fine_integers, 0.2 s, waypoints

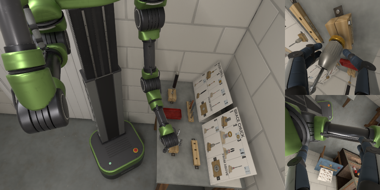R 213 -267 1704, 0 0 -100, 100 0 0, 126, tips 0 -75 146, 12 74 147, -12 74 147. L 444 257 896, 3 63 -78, -81 -44 -39, 54, tips 0 36 145, 12 -34 146, -12 -35 147. Camera 796 -236 2034, -53 34 -78, 49 87 4
21312,-26706,170428,-22200,-22202,0,12610,0,-7484,14559,1152,7362,14675,-1151,7362,14675,44364,25716,89577,-22197,11488,3687,5352,0,3574,14526,1152,-3443,14628,-1151,-3534,14680

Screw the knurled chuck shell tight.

21309,-26665,170427,-22218,-22188,6,12610,0,-7483,14560,1151,7360,14675,-1152,7360,14675,44510,25765,89718,-25512,4121,6189,5380,0,3487,14505,1152,-3421,14634,-1152,-3566,14684
